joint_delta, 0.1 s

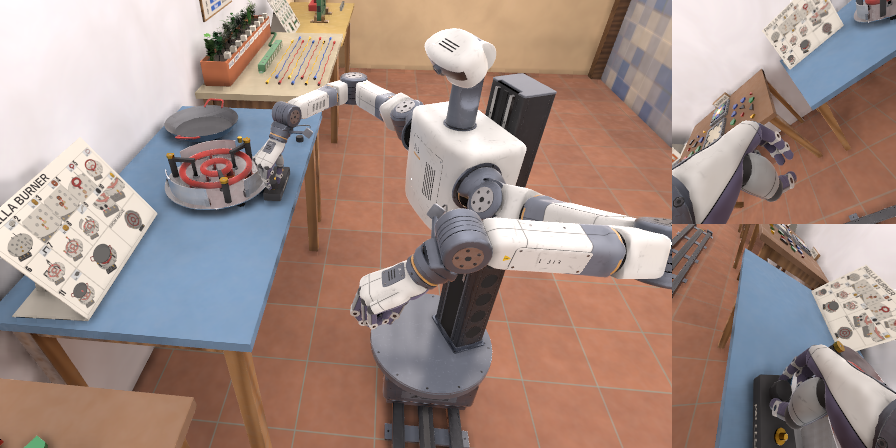R joints 67 82 -66 117 90 -55 -4, 484 -325 55, 1 0 -100, 80 60 0, 13, tips 16 27 124, 16 66 125, 7 45 63, -10 43 56, -22 42 51. L joints 31 114 -17 116 117 -58 -2, 420 410 224, 0 -1 -100, -94 33 -1, 16, tips 15 -31 124, 24 -62 125, 6 -62 125, -10 -40 66, -21 -39 59. Torso joints 556. Base. Camera 632 846 819, -23 -74 -63, -95 30 -1

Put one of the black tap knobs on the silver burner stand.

R492498495496495510497487t503532488i504468486m500500500r500500500l501499501 L492499508499498499503499t500500500i501500500m500500500r500500500l500500500 B500500500
